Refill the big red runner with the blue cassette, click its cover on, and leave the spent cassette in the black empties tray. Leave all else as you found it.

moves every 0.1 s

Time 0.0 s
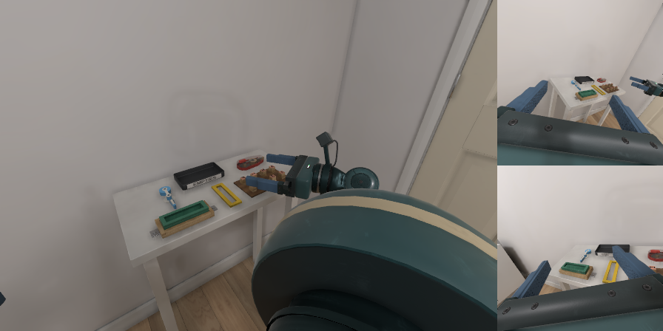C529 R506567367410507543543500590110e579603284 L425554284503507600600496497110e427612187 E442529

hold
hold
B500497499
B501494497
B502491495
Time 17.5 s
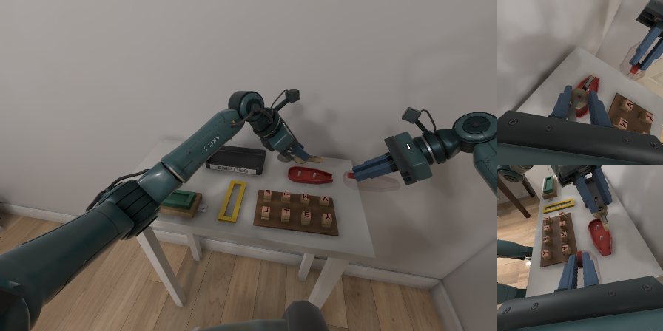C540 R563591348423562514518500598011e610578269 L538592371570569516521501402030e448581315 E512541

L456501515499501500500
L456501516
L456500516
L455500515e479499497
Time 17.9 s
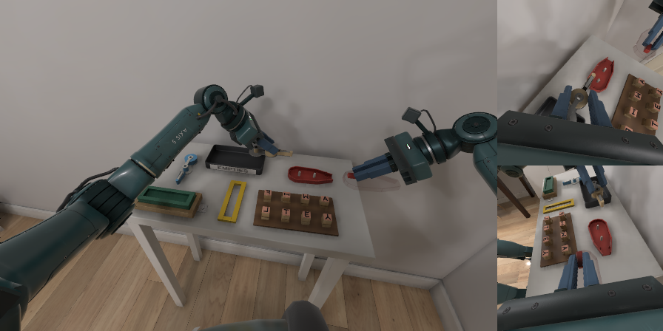C540 R563591348423562514518500598011e610578269 L516592379570569515521500402030e436580315 E512541

L456501515500501500500
L459503514
L464504513
L471504510
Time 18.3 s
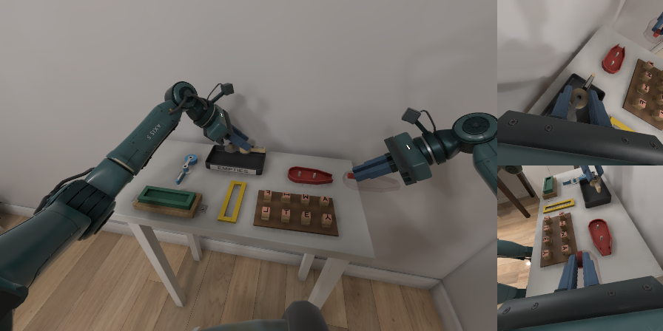C540 R563591348423562514518500598011e610578269 L499593385571569514519500402030e428579313 E512541

L481503507
L489503504
hold
L499501500
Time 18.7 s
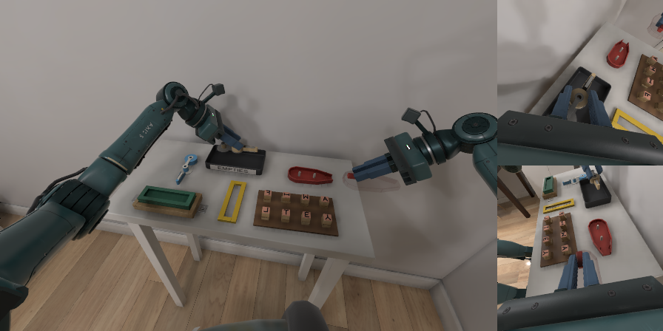C540 R563591348423562514518500598011e610578269 L495594386571569514520500402030e425579313 E512541

hold
hold
L500503499
L499506499
L499511498
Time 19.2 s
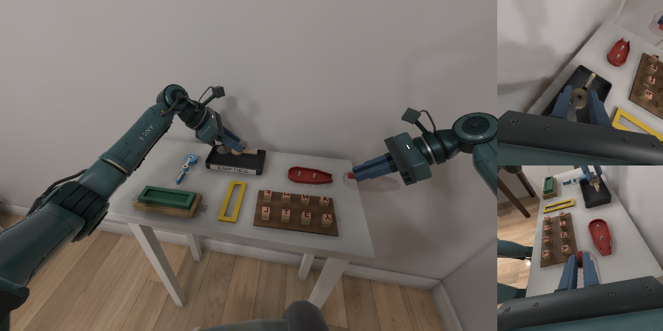C540 R563591348423562514518500598011e610578269 L495596386571569514520500402030e425579313 E512541

L499514498
L499515498
L498515498
L499512498
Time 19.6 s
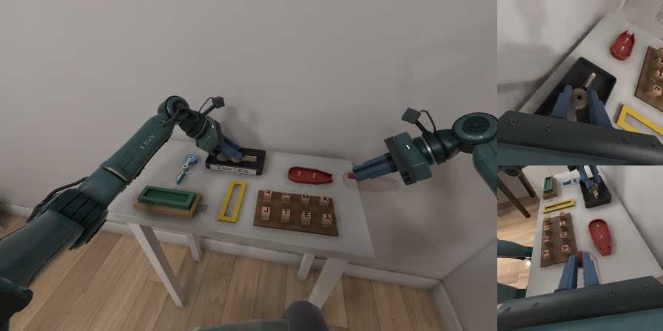C540 R563591348423562514518500598011e610578269 L494603385571569514520500402030e424582311 E512541

L500509499500499500520
L500506500
L500503500
hold
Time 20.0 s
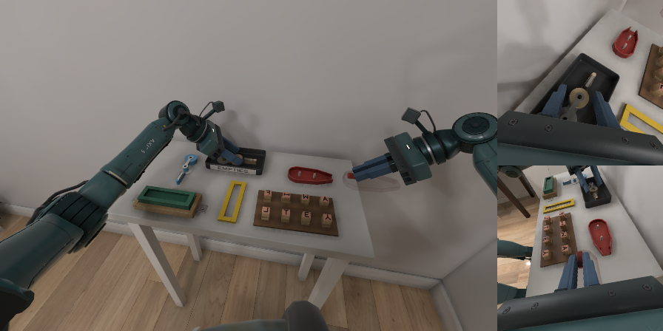C540 R563591348423562514518500598011e610578269 L494605385570569515520500402050e424583310 E512541

hold
hold
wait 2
L500496500
L499491500
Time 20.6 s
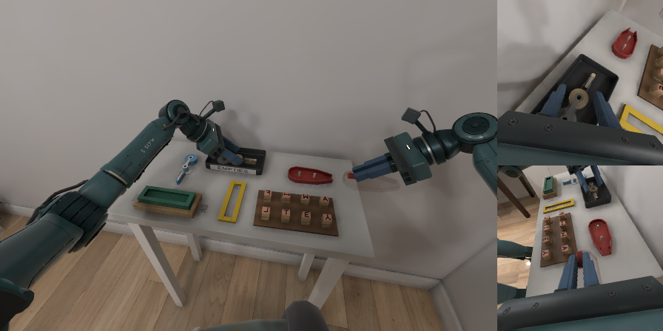C540 R563591348423562514518500598011e610578269 L494604385570569515520500402050e424583310 E512541

L495486500
L491483500500500501505
L483484501
L474487501500501501500e489495499
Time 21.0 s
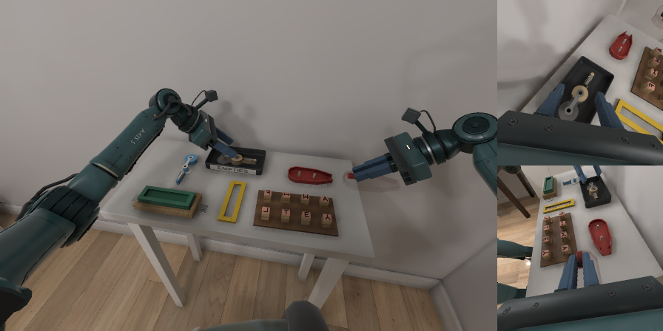C540 R563591348423562514518500598011e610578269 L488597385570570515520501402055e421580311 E512541

L465492501499501502500
L459498501499500502500
L457500501500500502500
L457500500499500502500
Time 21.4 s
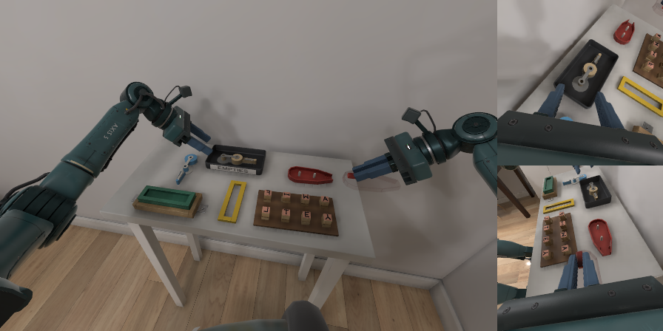C540 R563591348423562514518500598011e610578269 L470596385568572514520501402055e413578309 E512541

L461500501499500502500
L467500501499500502500
L477500501
L485500500500500501500
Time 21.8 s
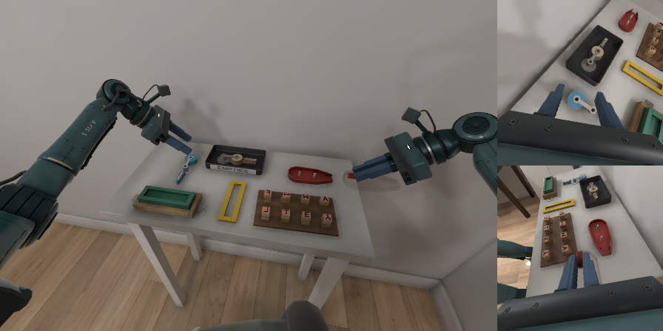C540 R563591348423562514518500598011e610578269 L457595385566574513520500402055e408575307 E512541

L493500500
hold
hold
L502503500
L503506501
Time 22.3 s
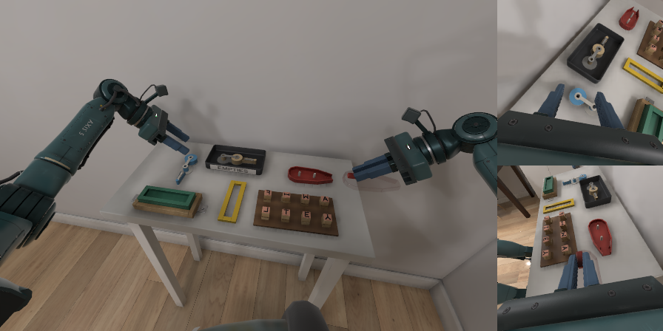C540 R563591348423562514518500598011e610578269 L457596385566574513520500402055e407575307 E512541

L505510501
L507513500
L507515500
L505515500
